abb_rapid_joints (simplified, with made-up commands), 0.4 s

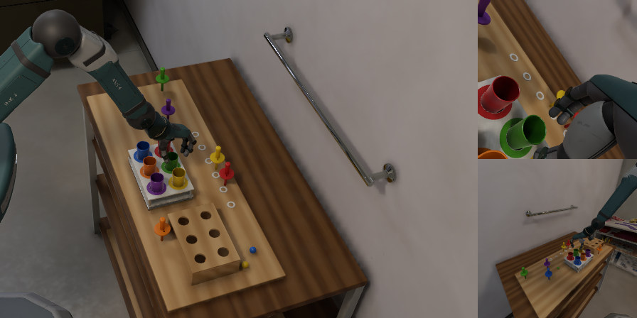R joints -26 41 113 -11 -8, 551 257 926, 4 -7 -100, 84 54 0, 44, tips 15 17 125, 24 76 125, 7 76 125. Torso joints 724. Base. Camera 488 -1052 2302, 13 68 -72, 99 -7 10
MoveAbsJ [-26.5,41.4,112.7,-11.3,-7.7], v10, fine, tool0;
g_MoveTo 43.5;
Set_thumb [14.8,17.4,124.5];
Set_index [23.8,75.9,125.4];
Set_middle [6.7,76.0,125.1];
Set_torso [724.1];
Set_base [0.0,0.0,0.0];

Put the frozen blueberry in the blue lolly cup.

MoveAbsJ [-16.9,43.2,106.9,-7.3,-5.4], v300, fine, tool0;
g_MoveTo 43.4;
Set_thumb [14.9,17.0,124.6];
Set_index [23.8,75.5,125.4];
Set_middle [6.7,76.4,125.0];
